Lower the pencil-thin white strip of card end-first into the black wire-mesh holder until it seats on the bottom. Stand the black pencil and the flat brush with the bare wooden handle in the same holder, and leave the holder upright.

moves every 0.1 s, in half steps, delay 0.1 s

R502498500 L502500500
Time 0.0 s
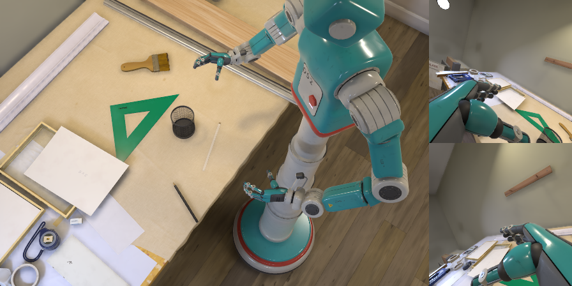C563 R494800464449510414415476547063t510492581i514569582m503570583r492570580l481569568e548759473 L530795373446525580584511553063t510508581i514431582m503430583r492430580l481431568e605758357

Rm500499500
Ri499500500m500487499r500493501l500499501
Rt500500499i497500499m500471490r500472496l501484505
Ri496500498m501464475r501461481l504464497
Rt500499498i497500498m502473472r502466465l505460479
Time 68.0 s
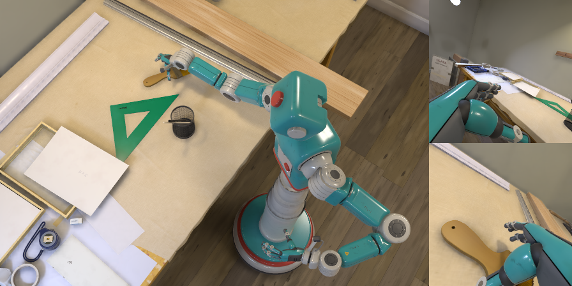C563 R452865511472595486450497586063t511482577i515579578m503581577r489557576l481567567e518840476 L544828341446524580584512553063t510508581i514431582m503430583r492430580l481431568e625821347

Rr502491482l504481473
Rr500498493l501497487
Rr500500496l501500496
R502502500t500512501i500491501m500488500r500500497l501500498
R502510500
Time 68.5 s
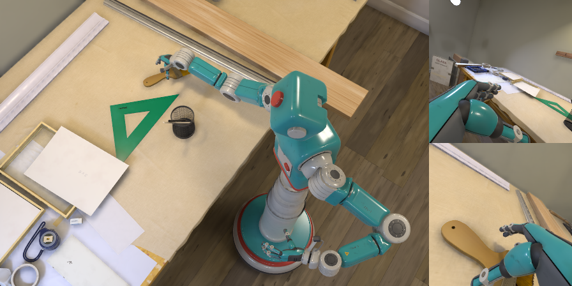C563 R452865511472595486450497586063t510492581i516570582m504570582r493527546l486526541e518840476 L544828341446524580584512553063t510508581i514431582m503430583r492430580l481431568e625821347

R502518500m500493500l500500499
R504528500t500505500i500497500
R504530498i500495500m501497500
R502524498t500499498i500497500m501498500
R502512500m500498500
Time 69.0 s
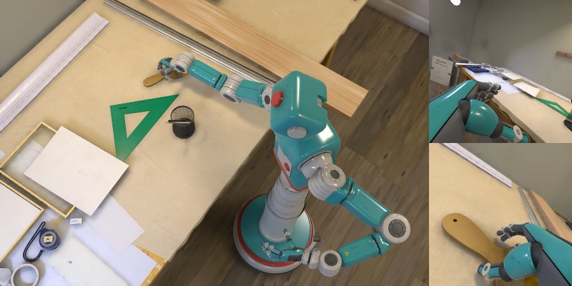C563 R452871511472595486450497586044t510505582i516559583m504560583r493526544l486526540e518841475 L544828341446524580584512553063t510508581i514431582m503430583r492430580l481431568e625821347

R502504500t500499500
hold
hold
Rt500506500i500495500m500495500
hold
Ri500495500
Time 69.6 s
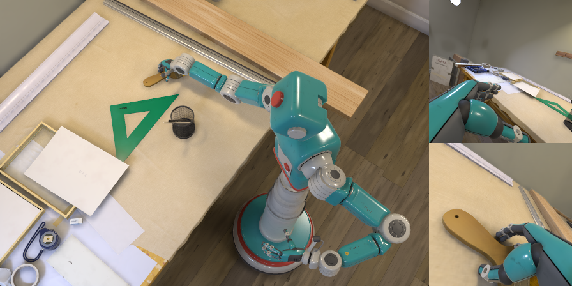C563 R452872511471595486450497586039t510507582i516555583m505557583r493526544l486526539e518841475 L544828341446524580584512553063t510508581i514431582m503430583r492430580l481431568e625821347

Rt500505500i500495500m500495500
Rt500504500i500495500m499495500
Rt500504500i500495500
Rt500504500i500495500m499495500
Rt500504500i500495500m500495500
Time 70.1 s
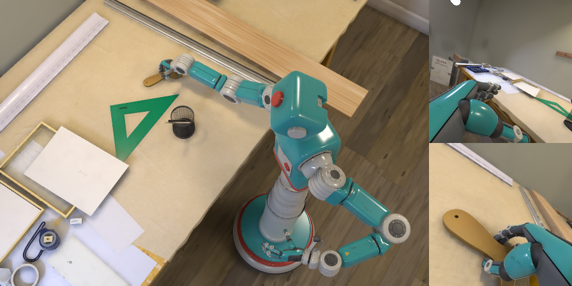C563 R452872511471595486450497586027t510513582i516548583m504552582r493526544l486526539e518841475 L544828341446524580584512553063t510508581i514431582m503430583r492430580l481431568e625821347

Rt500501500i500499500
Rt500499500m500495500
Ri499500500m500495500
hold
Rm500495500
Rt500508499i500496499m499498499
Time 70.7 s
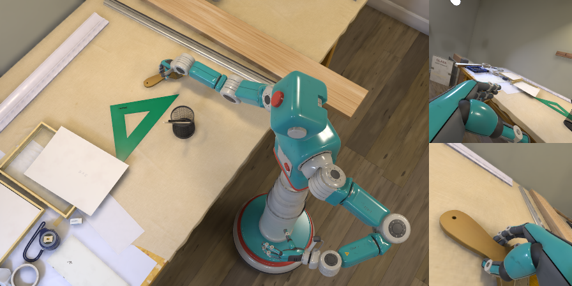C563 R452872511471595486450497586025t510512582i515547583m505547583r493526544l486526539e518841475 L544828341446524580584512553063t510508581i514431582m503430583r492430580l481431568e625821347

Rt501516496i500492498m499495498r500500498l500500498
Rt502522493i499490497m499492496
Rt502520494m500491497r500500498l501500498
Rt501516496r500500498l501500498
Rt501513497i499492498m500493498
Rr500500498
Rl500500498
R502496500r500500498
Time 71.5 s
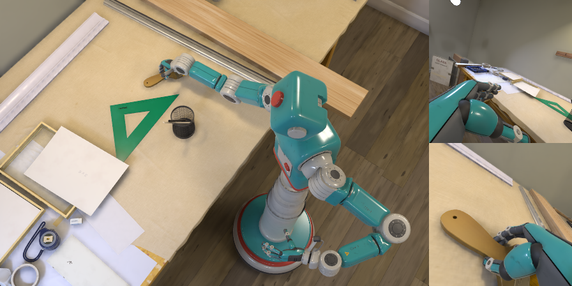C563 R452872511472595486450497586021t510514582i515545583m505546582r493526540l486526536e518841475 L544828341446524580584512553063t510508581i514431582m503430583r492430580l481431568e625821347

R500490500500498500500
R494474499504494500500
R488454497510490501500
R487438491516484504500
R490434483522476504500
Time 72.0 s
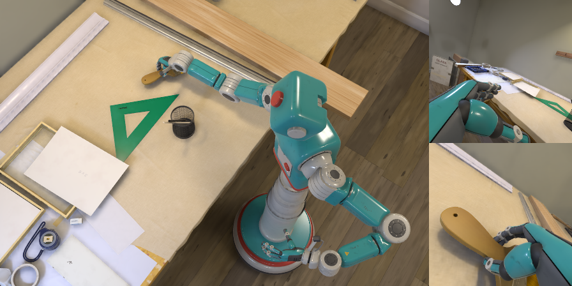C563 R450866511472595489445493583021t510514582i515545583m505546582r494526538l486526535e518840475 L544828341446524580584512553063t510508581i514431582m503430583r492430580l481431568e625821347

R492438479526472503500t501516495m499493498r500501499l500501499
R495444475526470503500t502518495i499491498m499492498
R497450475526470505500t502520493i499490497m499491497
R499456474528470505500t502520494r500501499l500501500
R501460474528470505500
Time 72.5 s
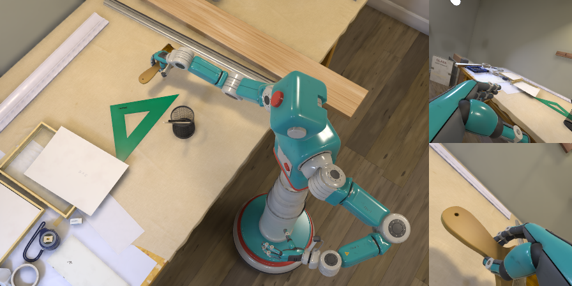C563 R448851505469595504427474563021t510515582i515545583m504546583r494527537l486527534e520840477 L544828341446524580584512553063t510508581i514431582m503430583r492430580l481431568e625821347

R501462472526472503500
R503464472526472503500
R503466472526470505500
R505468472526470505500
R505468472526470503500
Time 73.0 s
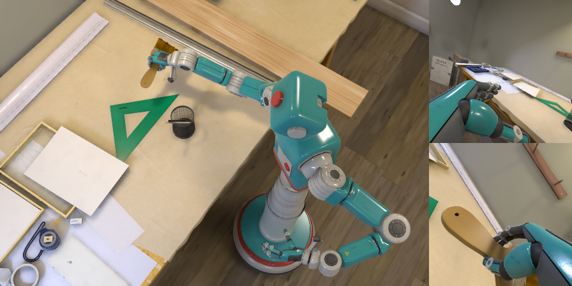C563 R447842498463591518415459533021t510515582i515545583m504546583r494528537l486528534e523840480 L544828341446524580584512553063t510508581i514431582m503430583r492430580l481431568e625821347

R505468472528470503500
R507470473528470505500
R509472473526472505500
R509474471526472505500
R509474471526470503500
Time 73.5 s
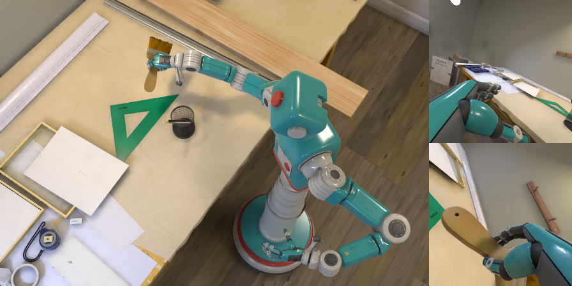C563 R448834491454584528412452499021t510515582i515545583m504546583r494528537l486528534e526839483 L544828341446524580584512553063t510508581i514431582m503430583r492430580l481431568e625821347

R509474471526470503500
R511476471526470505500
R511476471526472505500
R511478471528472503500
R513478469528470503500
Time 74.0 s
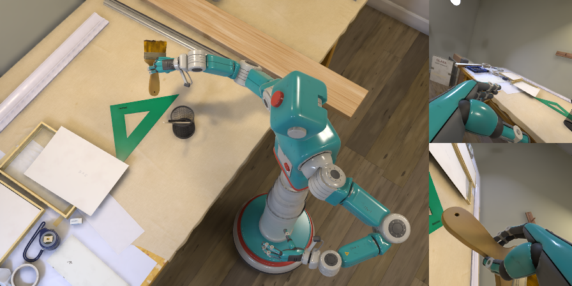C563 R450828484443575534419454464021t510515582i515545583m504546583r494528537l486528534e529836487 L544828341446524580584512553063t510508581i514431582m503430583r492430580l481431568e625821347

R515480470526470505500
R515480470526470505500t500520493r500501500
R517482470526470503500
R518484468526470503500
R520484468526472505500
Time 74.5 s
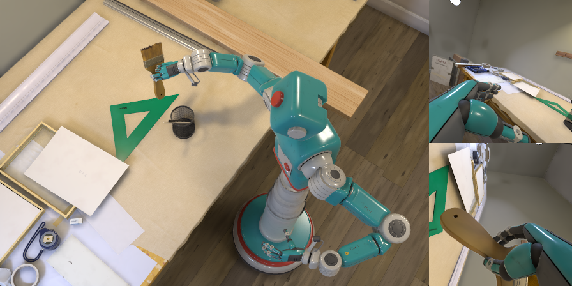C563 R453823475431564533434464434021t509515582i515545583m504546583r494529537l486528534e532833490 L544828341446524580584512553063t510508581i514431582m503430583r492430580l481431568e625821347

R522486468528472505500
R524488466528470503500
R528490465526470503500t502516495i499492498m500492497
R532492463526470505500t502513496i499493498m501493497
R536496462526470505500
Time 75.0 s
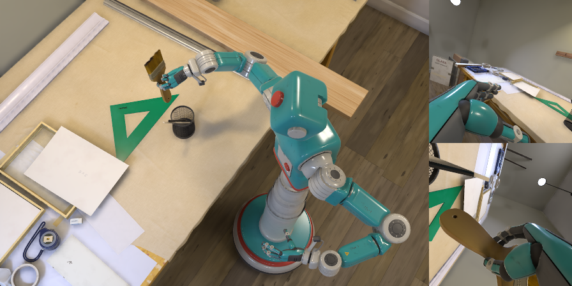C563 R459820466421554528456481412021t509514582i515545583m504546583r494529537l486528534e533830492 L544828341446524580584512553063t510508581i514431582m503430583r492430580l481431568e625821347

R545504459524472503500t501514497m500494498
R557512458522476502500
R557518462518482502500
R543516473510490501500t501517495m499493497
R528512485504494500500t501515496m500494498
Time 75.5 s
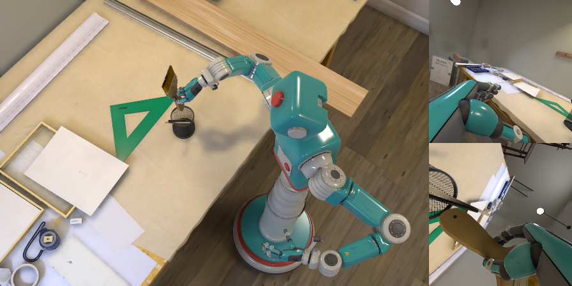C563 R471822456414547520476499403021t510514582i515545583m505546582r494529537l486528534e538833492 L544828341446524580584512553063t510508581i514431582m503430583r492430580l481431568e625821347

hold
hold
hold
hold
R502508500500504502500
R504522500500506504500
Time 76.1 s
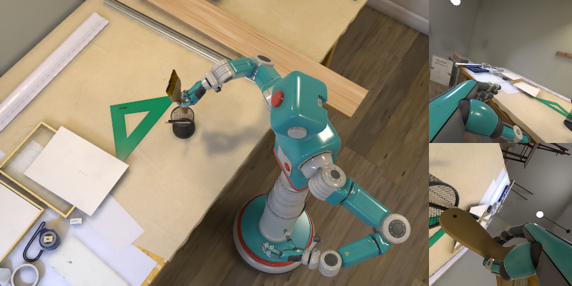C563 R473823454414547519478499402021t510514582i515545583m505546582r494529537l486528534e540835492 L544828341446524580584512553063t510508581i514431582m503430583r492430580l481431568e625821347

R504542498497508506500
R504558498495508506500
R504566498496506502500
R504570498498502498500
R502564500499500494500
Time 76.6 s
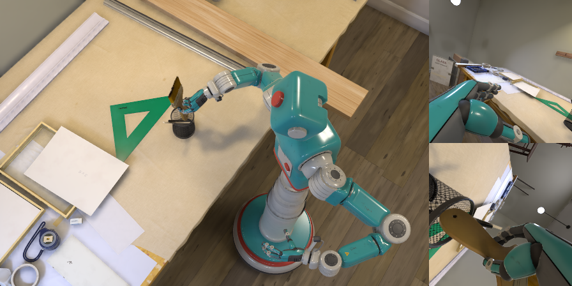C563 R474835454414544523472496404021t510514582i515545583m505546582r494529537l486528534e548842488 L544828341446524580584512553063t510508581i514431582m503430583r492430580l481431568e625821347

R502558500497500490500
R502544502497500490500
R502532502497500492500
R502520500
R502510500498500498500
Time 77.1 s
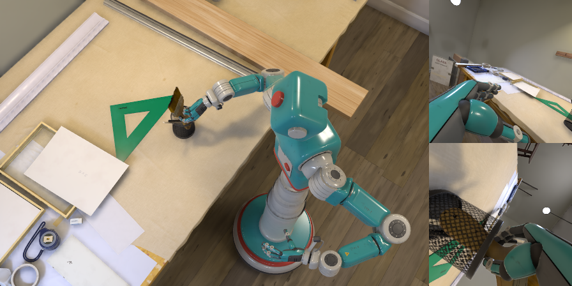C563 R474849454417551523472496404021t510514582i515545583m505546582r494529537l486528534e552845486 L544828341446524580584512553063t510508581i514431582m503430583r492430580l481431568e625821347

Rt502514496
hold
hold
Rt501507499i500497499m499497499
Rt499500500i500499500m500500501
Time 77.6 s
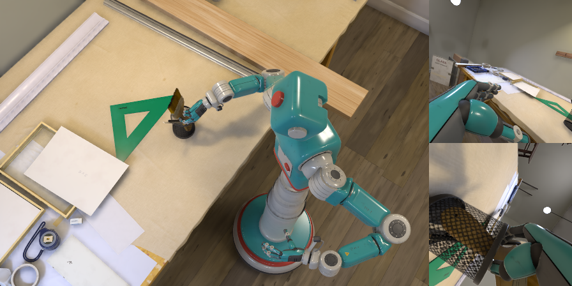C563 R474851454418552522472496404021t511514582i515545583m505546582r494529537l486528534e552845485 L544828341446524580584512553063t510508581i514431582m503430583r492430580l481431568e625821347

Rt499498500i500502500m500502500
Rt499496500i500504500m501504500
Rt500495500i500507500m500506499r500500501l500500501
Rt500496500r500498504l500500502
Rt500499500m499503500r500499502l500499502
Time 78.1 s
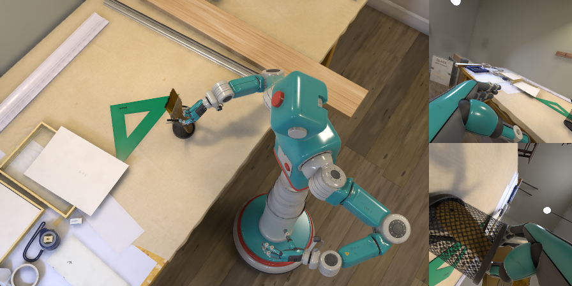C563 R474850454418552522472496404030t510510582i516549583m505550583r494529537l486528534e552845486 L544828341446524580584512553063t510508581i514431582m503430583r492430580l481431568e625821347

Ri500502500r500499504l501498504
Rr500499503
Ri500502500r500500501
Rr500500501l500500501
Rr500500501
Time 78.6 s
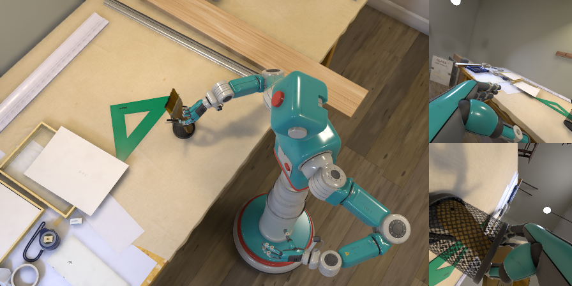C563 R474850454418552522472496404034t510509582i515553583m504553583r494527542l486526539e552845486 L544828341446524580584512553063t510508581i514431582m503430583r492430580l481431568e625821347

Ri501501500
R504496500i501500500r500500501
R508492499
R516484500
R524476505i500499500
R532468522
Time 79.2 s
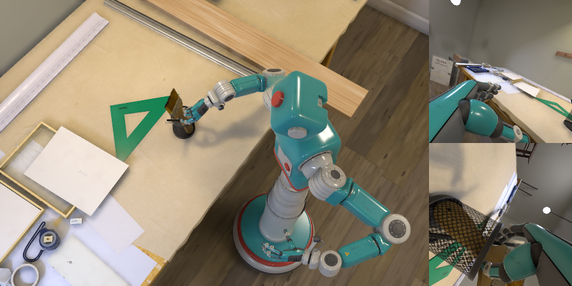C563 R476848454418552522472496404034t510509582i516554583m504553583r494527543l486526539e553845486 L544828341446524580584512553063t510508581i514431582m503430583r492430580l481431568e625821347

R537462548
R538460573
R537460587e557462512
R533464580e542480499
R525472561e523500490
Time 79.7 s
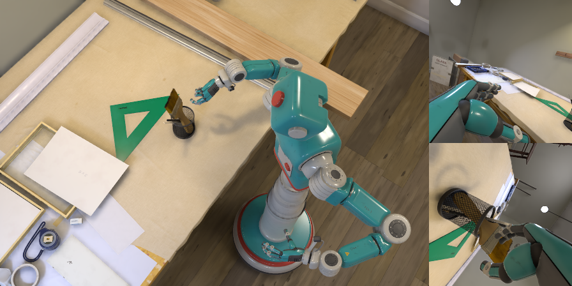C563 R485839469418552522472496404034t510509582i516553583m504553583r494527543l486526539e565836490 L544828341446524580584512553063t510508581i514431582m503430583r492430580l481431568e625821347

R516482538e509510491
hold
hold
hold
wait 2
R500500502
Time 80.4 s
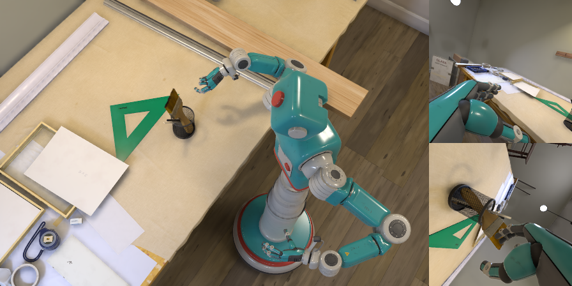C563 R488836476418552522472496404034t510509582i516553583m504553583r494527543l486526539e568837489 L544828341446524580584512553063t510508581i514431582m503430583r492430580l481431568e625821347

hold
hold
hold
hold
hold
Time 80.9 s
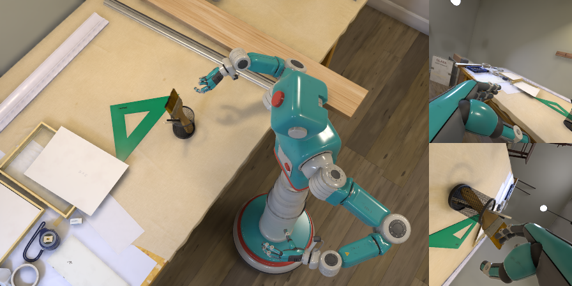C563 R487836476418552522472496404034t510509582i516553583m504553583r494527543l486526539e567837489 L544828341446524580584512553063t510508581i514431582m503430583r492430580l481431568e625821347

hold
hold
hold
hold
hold
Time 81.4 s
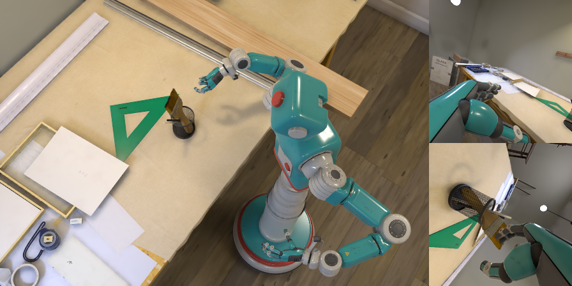C563 R487836476418552522472496404034t510509582i516553583m504553583r494527543l486526539e567837489 L544828341446524580584512553063t510508581i514431582m503430583r492430580l481431568e625821347

done
